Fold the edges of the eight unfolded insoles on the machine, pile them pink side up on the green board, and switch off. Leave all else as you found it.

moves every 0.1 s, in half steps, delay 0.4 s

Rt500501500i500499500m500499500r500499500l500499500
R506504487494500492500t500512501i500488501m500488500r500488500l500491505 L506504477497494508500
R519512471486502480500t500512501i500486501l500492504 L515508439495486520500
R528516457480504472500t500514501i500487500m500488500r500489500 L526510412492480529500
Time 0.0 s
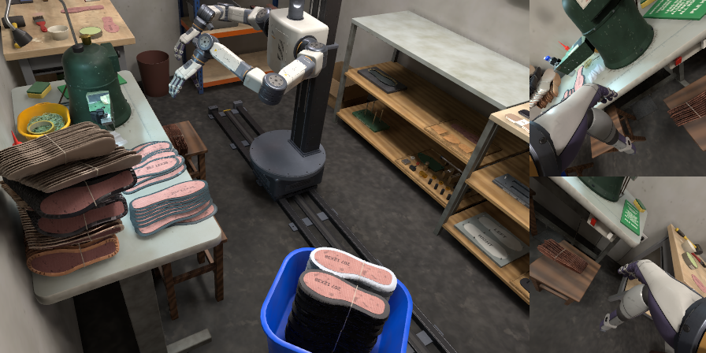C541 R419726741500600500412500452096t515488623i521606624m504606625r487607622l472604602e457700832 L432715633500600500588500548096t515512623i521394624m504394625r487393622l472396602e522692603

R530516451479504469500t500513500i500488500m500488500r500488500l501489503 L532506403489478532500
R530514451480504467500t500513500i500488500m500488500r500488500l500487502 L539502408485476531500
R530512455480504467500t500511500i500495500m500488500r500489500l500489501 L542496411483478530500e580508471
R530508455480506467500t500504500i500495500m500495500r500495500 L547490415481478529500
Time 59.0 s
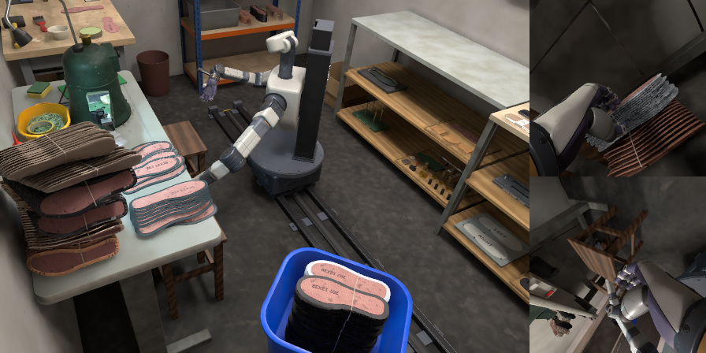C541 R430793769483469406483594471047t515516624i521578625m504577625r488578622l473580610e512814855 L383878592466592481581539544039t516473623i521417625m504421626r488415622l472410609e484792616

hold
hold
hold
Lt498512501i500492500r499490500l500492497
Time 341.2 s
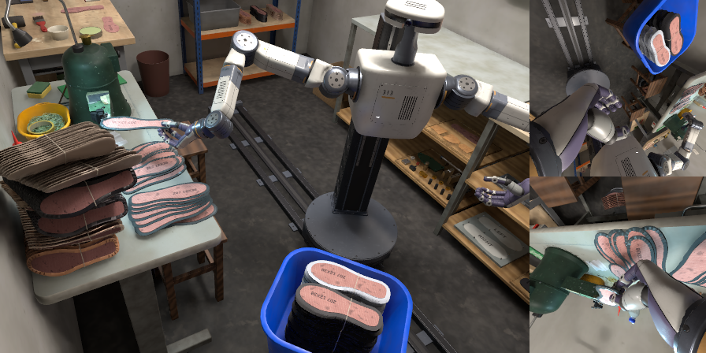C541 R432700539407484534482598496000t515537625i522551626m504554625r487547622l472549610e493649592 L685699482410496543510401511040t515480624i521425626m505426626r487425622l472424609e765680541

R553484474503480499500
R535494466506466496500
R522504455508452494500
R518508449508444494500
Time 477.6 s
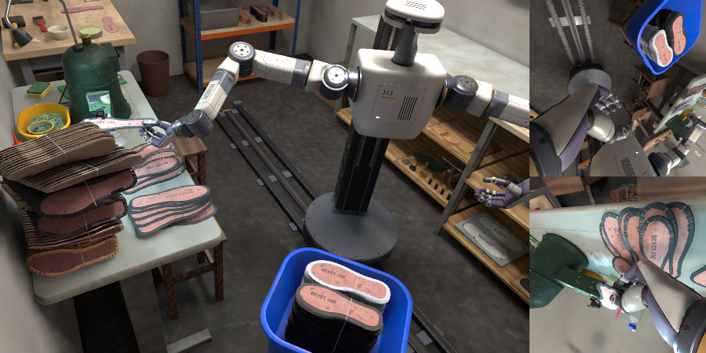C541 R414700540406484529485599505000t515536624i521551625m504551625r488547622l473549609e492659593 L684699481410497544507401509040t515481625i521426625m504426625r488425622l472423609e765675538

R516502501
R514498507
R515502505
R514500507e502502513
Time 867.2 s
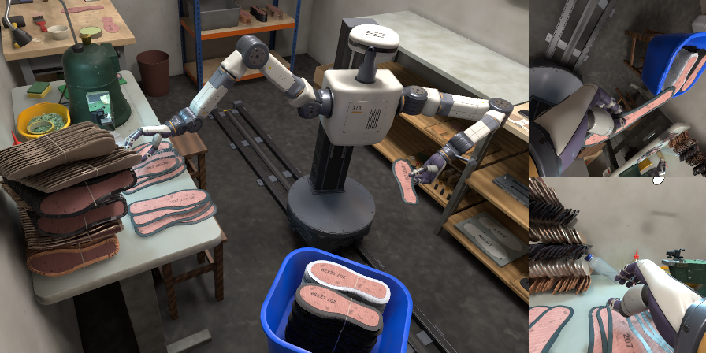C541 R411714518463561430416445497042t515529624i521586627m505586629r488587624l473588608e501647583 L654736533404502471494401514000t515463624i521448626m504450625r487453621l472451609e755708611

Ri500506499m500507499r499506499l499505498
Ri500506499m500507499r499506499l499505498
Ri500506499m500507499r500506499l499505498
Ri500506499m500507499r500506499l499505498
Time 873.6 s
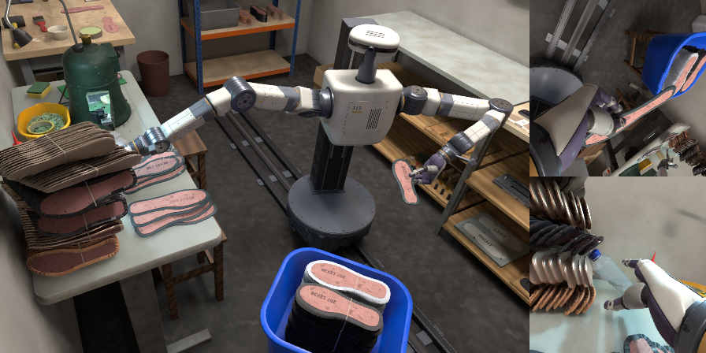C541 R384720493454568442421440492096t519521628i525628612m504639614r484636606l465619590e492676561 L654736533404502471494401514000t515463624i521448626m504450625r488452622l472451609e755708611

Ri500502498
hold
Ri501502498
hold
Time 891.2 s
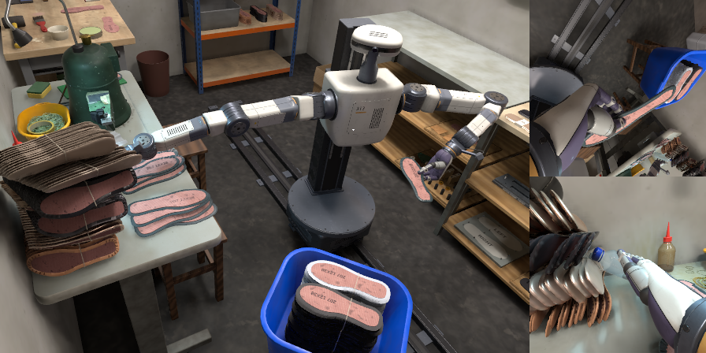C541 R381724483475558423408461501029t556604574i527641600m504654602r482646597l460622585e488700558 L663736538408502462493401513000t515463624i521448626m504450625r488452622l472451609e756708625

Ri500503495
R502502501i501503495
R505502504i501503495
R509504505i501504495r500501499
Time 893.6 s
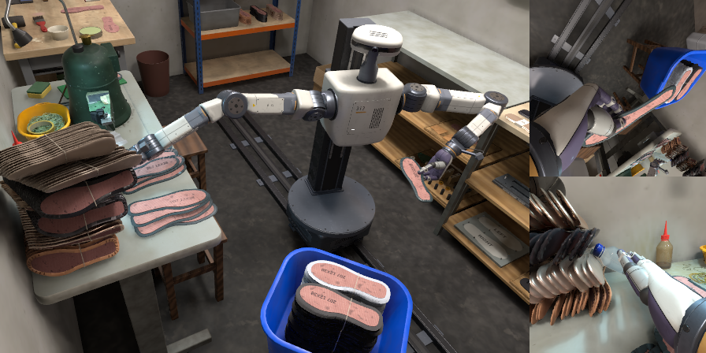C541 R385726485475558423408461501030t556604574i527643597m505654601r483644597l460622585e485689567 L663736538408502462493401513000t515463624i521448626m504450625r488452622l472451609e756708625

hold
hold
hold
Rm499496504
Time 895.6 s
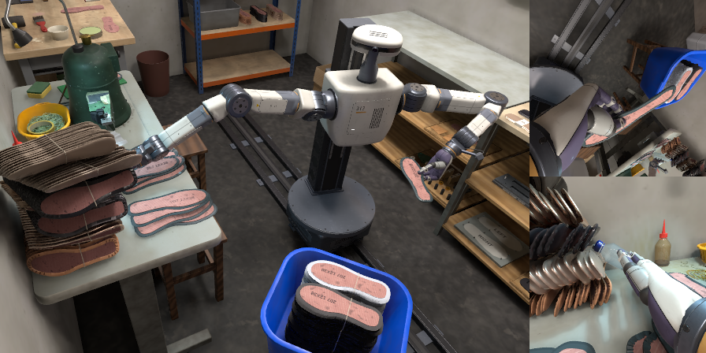C541 R389728486475558423408461501028t556604574i527643597m504650605r483644597l460622585e489682562 L663736538408502462493401513000t515463624i521448626m504450625r488452622l472451609e756708625

hold
R500500500m500501499
hold
hold
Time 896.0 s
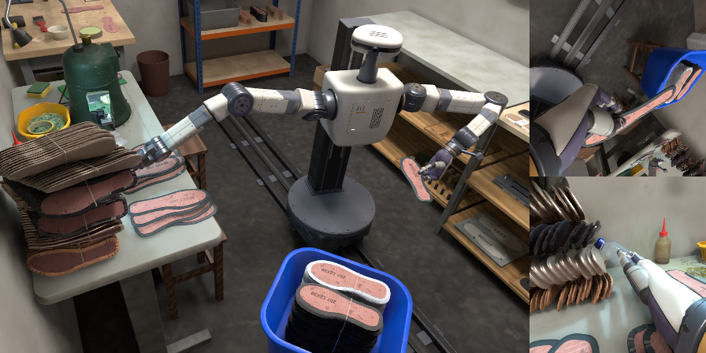C541 R391729486475558423408461501029t556604574i527643597m504652603r483644597l460622585e490681561 L663736538408502462493401513000t515463624i521448626m504450625r488452622l472451609e756708625

hold
R499500502
hold
hold
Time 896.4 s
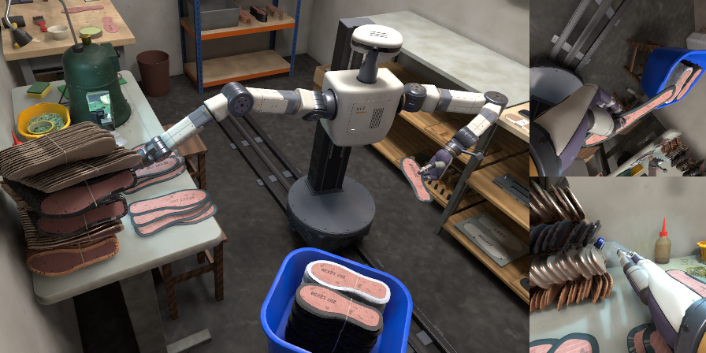C541 R391729486475558423408461500030t556604574i527643597m504653602r483644597l460622585e490681561 L663736538408502462493401513000t515463624i521448626m504450625r488452622l472451609e756708625

hold
hold
hold
hold
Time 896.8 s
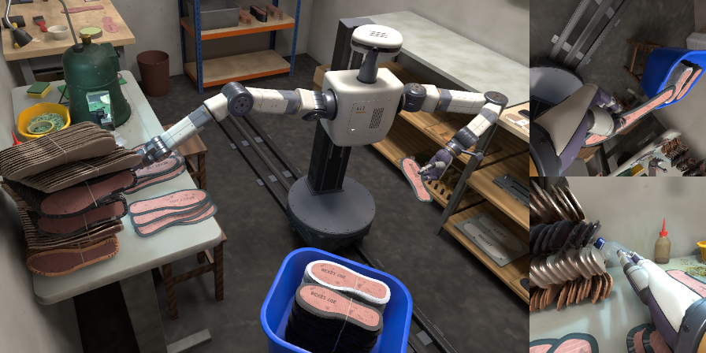C541 R391729487475558423408461500030t556604574i527643597m504653602r483644597l460622585e490681562 L663736538408502462493401513000t515463624i521448626m504450625r488452622l472451609e756708625

hold
hold
hold
hold
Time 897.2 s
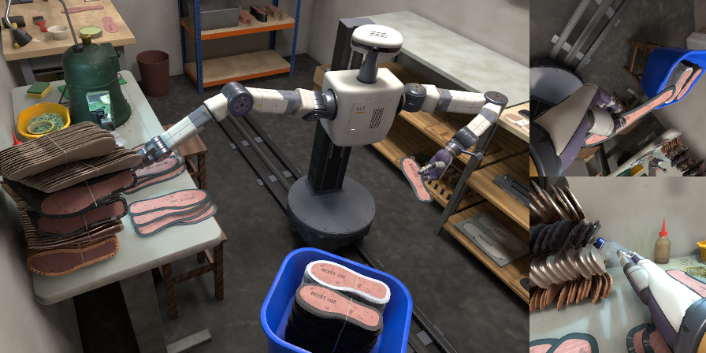C541 R391729487475558423408461500030t556604574i527643597m504653602r483644597l460622585e490681562 L663736538408502462493401513000t515463624i521448626m504450625r488452622l472451609e756708625

hold
R502498501
R512496508
R526492517
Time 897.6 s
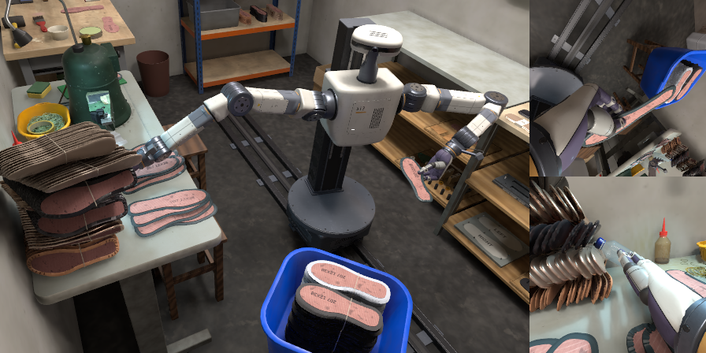C541 R391729487475558423408461500030t556604574i527643597m504653602r483644597l460622585e490681562 L663736538408502462493401513000t515463624i521448626m504450625r488452622l472451609e756708625

R537486528504500501500
R542484532508500503500
R549484536511500506500
R554486540514500507500
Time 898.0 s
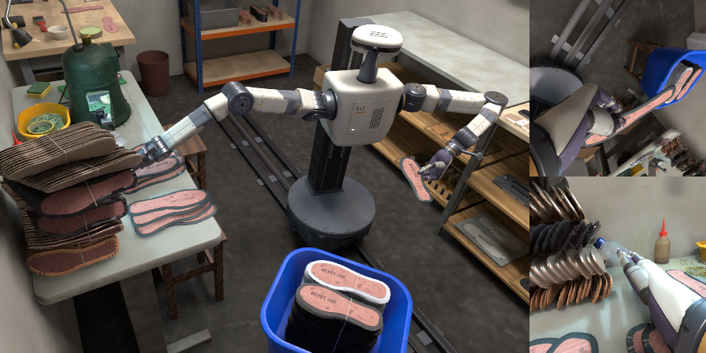C541 R391729487475558423408461500030t556604574i527643597m504653602r483644597l460622585e491679561 L663736538408502462492401513000t515463624i521448626m504450625r488452622l472451609e756708625

R559482544518500508500
R563482545520498509500
R565482546521498512500
R563484543519500511500
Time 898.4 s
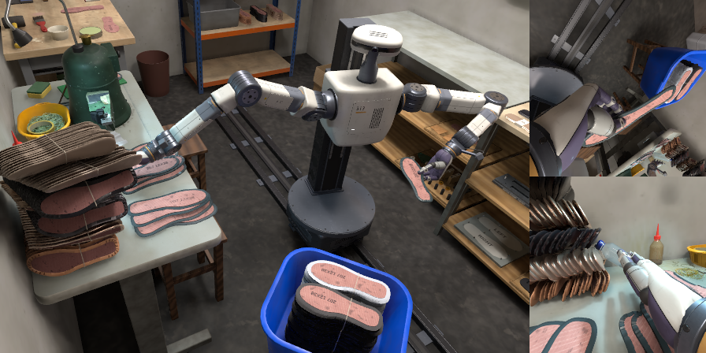C541 R400726493474561425409459499030t556604574i527643597m504653602r483644597l460622585e498667558 L663736538408502462493401513000t515463624i521448626m504450625r488452622l472451609e756708625

R543488528514500507500
hold
hold
hold
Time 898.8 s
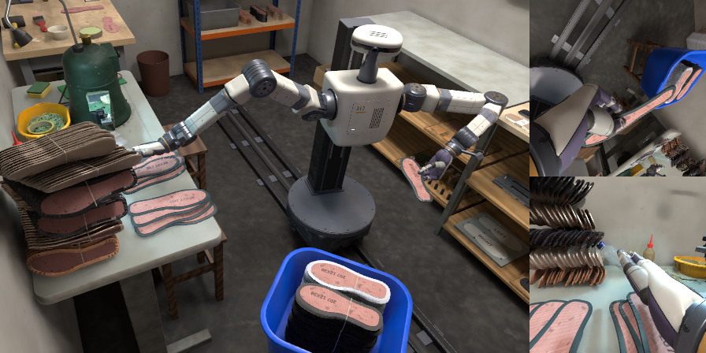C541 R413722504468568434412452493030t556604574i527643597m504653602r483644597l460622585e514653553 L663736538408502462493401513000t515463624i521448626m504450625r488452622l472451609e756708625

hold
hold
hold
hold
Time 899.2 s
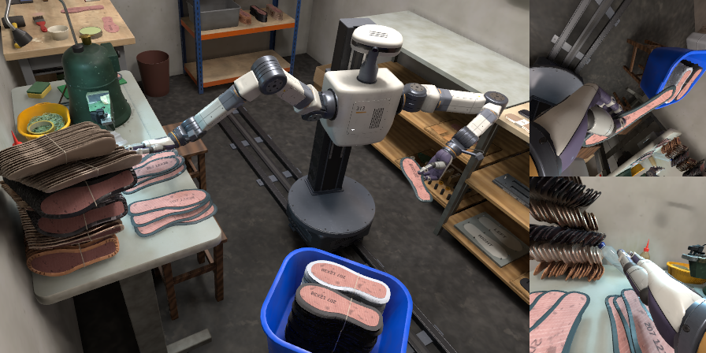C541 R417721507467570437413451491030t556604574i527643597m504653602r483644597l460622585e516652552 L663736538408502462493401513000t515463624i521448626m504450625r488452622l472451609e756708625

R501500498
hold
hold
hold
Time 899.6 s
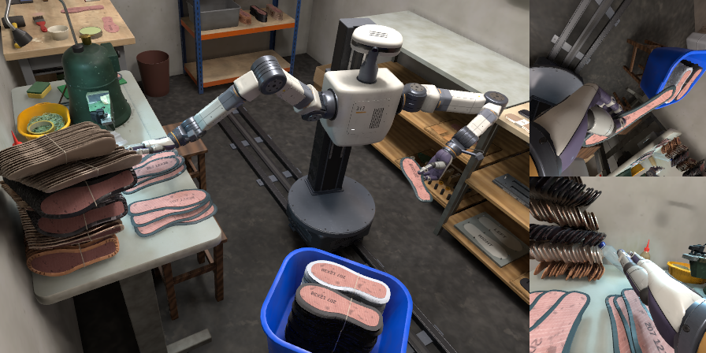C541 R417721506467571437413451491030t556604574i527643597m504653602r483644597l460622585e516652552 L663736538408502462493401513000t515463624i521448626m504450625r488452622l472451609e756708625

hold
hold
Rt510493504i499496506m500498503r500500501
Rt522469519i497487513m500489510r501495506l501499502
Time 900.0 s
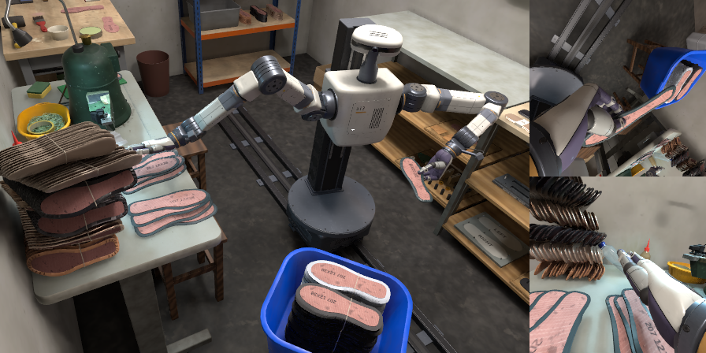C541 R417721506467571437413451491030t556604574i527643597m504653602r483644597l460622585e516652552 L663736538408502462493401513000t515463624i521448626m504450625r488452622l472451609e756708625

Rt514439537i495473522m500477517r502487512l503496506
Rt481417544i496473519m500463518r504473519l507490511
Rt440416530m500468512r504469518l510483515
Rt443442512i499489505m500479506r503479511l508489510
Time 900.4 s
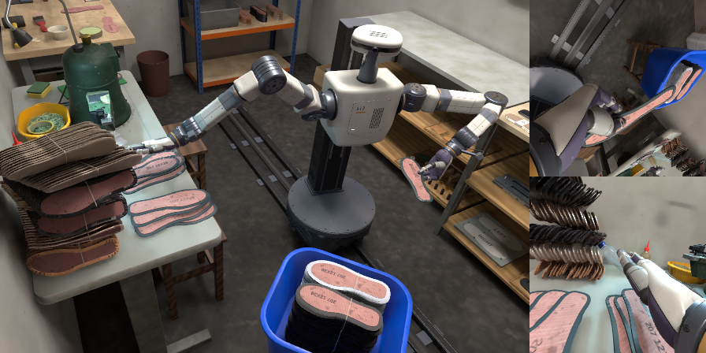C541 R417721506467571437413451491032t562600577i526641600m504652604r483645598l460622585e516652552 L663736538408502462493401513000t515463624i521448626m504450625r488452622l472451609e756708625

Rt470473500i499492503m500491502r501489504l504495504
Rt493489497r500496501l502497502
Rt497496498
Rt496497499
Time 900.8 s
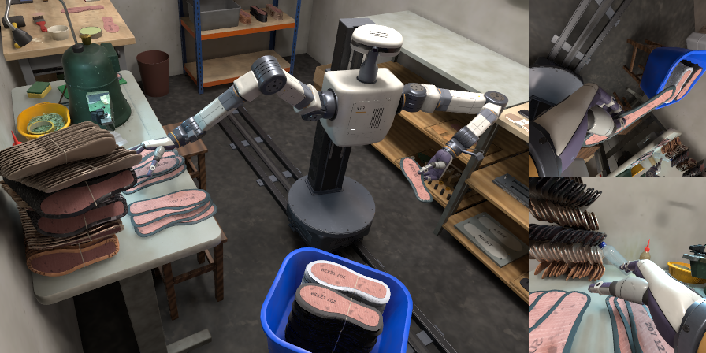C541 R417721506467571437413451491082t550518624i522613621m504616624r486618617l467613596e516652552 L663736538408502462493401513000t515463624i521448626m504450625r488452622l472451609e756708625

hold
hold
hold
R500496500 L500496500
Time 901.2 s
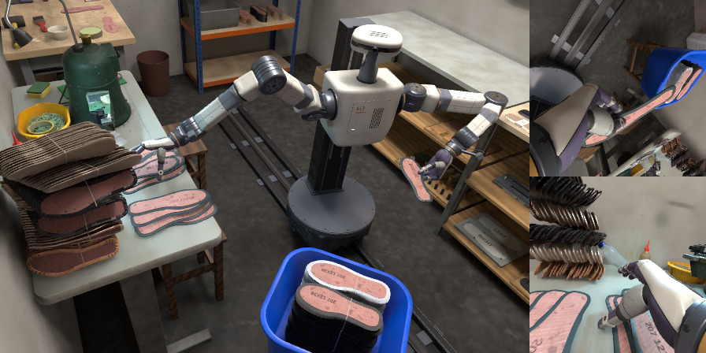C541 R417721506467571437413451491096t518489623i521606624m504607626r487607621l472604603e516652552 L663736538408502462493401513000t515463624i521448626m504450625r488452622l472451609e756708625

R500488500e499486504 L500488500e500488500
R500474500e499472504 L500474500e500474500
R500460500e499460502 L500460500e500460500
R500450500e501452503 L500450500e500454500
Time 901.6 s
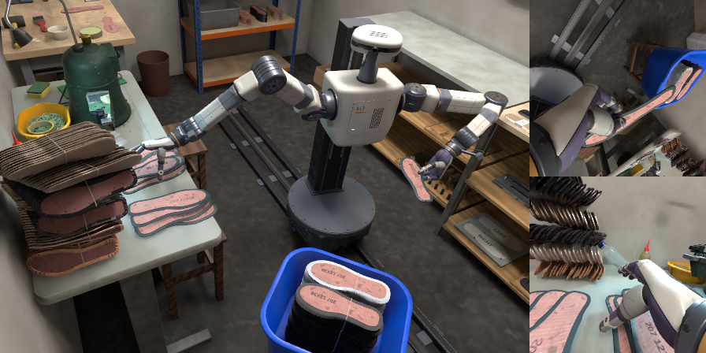C541 R417721506467571437413451491096t515487623i521606624m504607626r487607621l473603603e516652552 L663736538408502462493401513000t515463624i521448626m504450625r488452622l472451609e756708625

R500444500e503448503 L500444500e500452500
R500448500e501452503 L500448500e500454500
R500454500e500456500 L500454500e500456500
R500456500e500456500 L500458500e500456500
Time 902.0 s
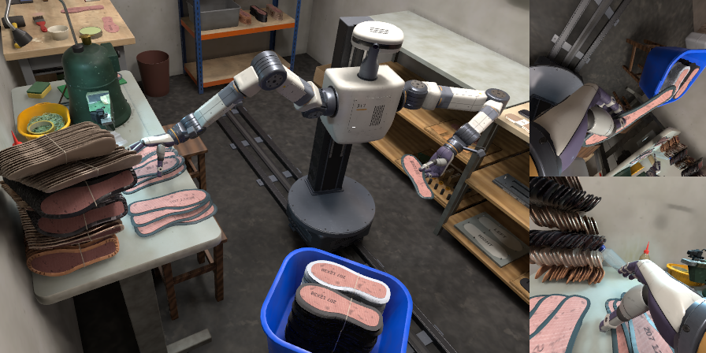C541 R417716506467571437413451491096t515487623i521606624m504607626r487607621l473603603e516647553 L663731538408502462493401513000t515463624i521448626m504450625r488452622l472451609e756703625

R500456500e500456500 L500456500e500456500
R499458502e498458499 L500458500e500458500
R499458502e498456499 L500458500e500456500
R500456500e500454500 L500456500e500454500
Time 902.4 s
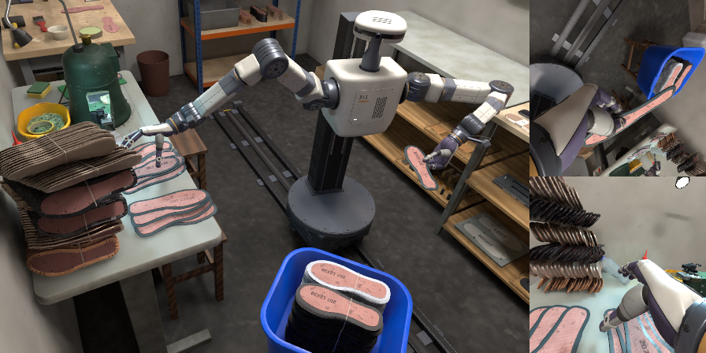C541 R417705506467571437413451491096t515487623i521606624m504607626r487607621l473603603e516635553 L663719538408502462492401513000t515463624i521448626m504450625r488452622l472451609e756692625

R500456500e500456500 L500456500e500454500
R500456500e500456500 L500454500e500456500
R500456500e500456500 L500456500e500456500
R500456500e500456500 L500456500e500456500
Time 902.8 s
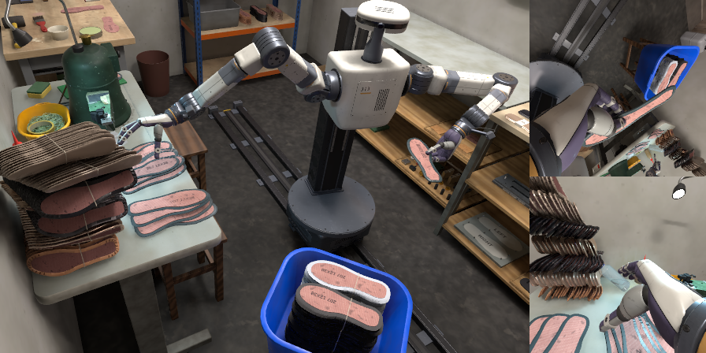C541 R417697506467571437413451491096t515487623i521606624m504607626r487607621l473603603e516628553 L663712538408502462493401513000t515463624i521448626m504450625r488452622l472451609e756685625

R500458500e499458497 L500460500e500456500
R500468500e496462494 L500468500e500458500
R500482500e496476494 L500480500e500472500
Re499490497
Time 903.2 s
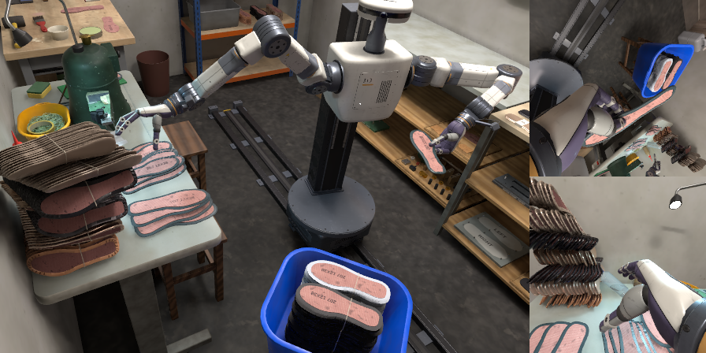C541 R417687506467571437413451491096t515487623i521606624m504607626r487607621l473603603e516617553 L663701538408502462493401513000t515463624i521448626m504450625r488452622l472451609e756674625

hold
hold
hold
hold
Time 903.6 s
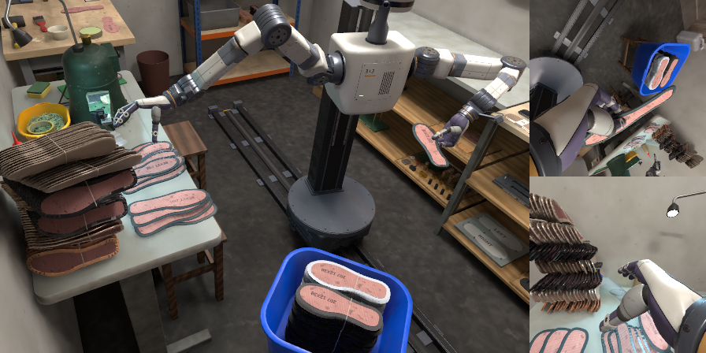C541 R417682506467571437413451491096t515487623i521606624m504607626r487607621l473603603e516612552 L663696538408502462493401513000t515463624i521448626m504450625r488452622l472451609e756668625

hold
hold
hold
hold
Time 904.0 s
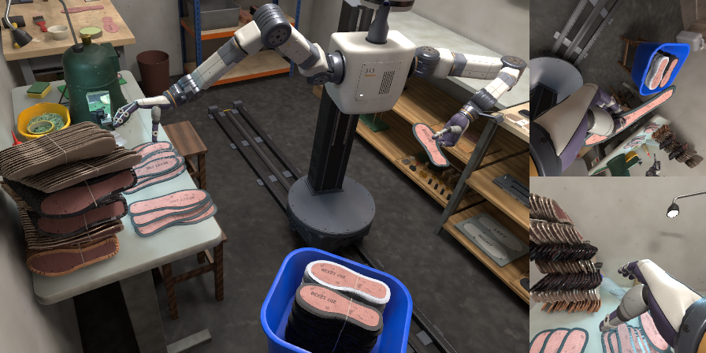C541 R417682506467571437413451491096t515487623i521606624m504607626r487607621l473603603e516612552 L663696538408502462493401513000t515463624i521448626m504450625r488452622l472451609e756668625

hold
hold
hold
hold
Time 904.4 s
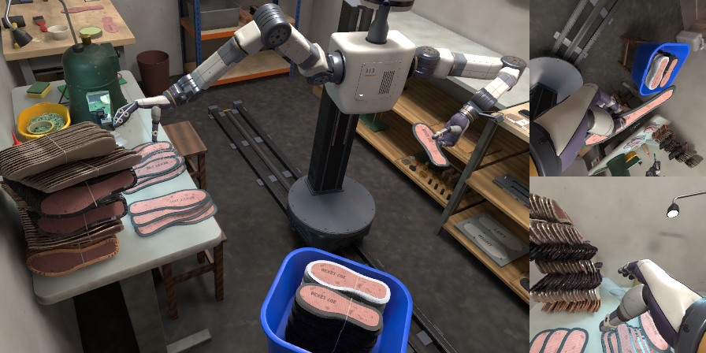C541 R417682506467571437413451491096t515487623i521606624m504607626r487607621l473603603e516612552 L663696538408502462493401513000t515463624i521448626m504450625r488452622l472451609e756668625

hold
Lt501490497i500508497m500504498r500501499
hold
hold
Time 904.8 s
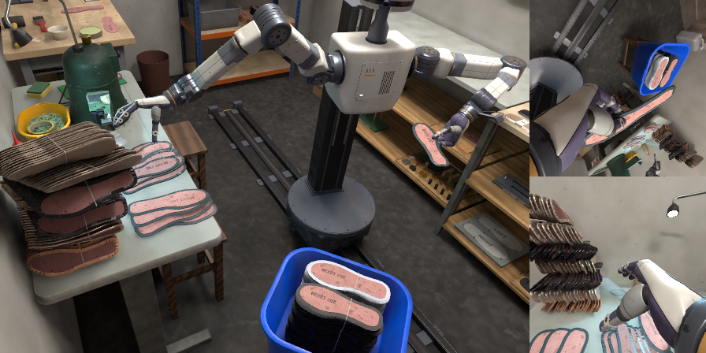C541 R417682506467571437413451491096t515487623i521606624m504607626r487607621l473603603e516612552 L663696538408502462493401513000t515463624i521448626m504450625r488452622l472451609e756668625

hold
hold
hold
hold
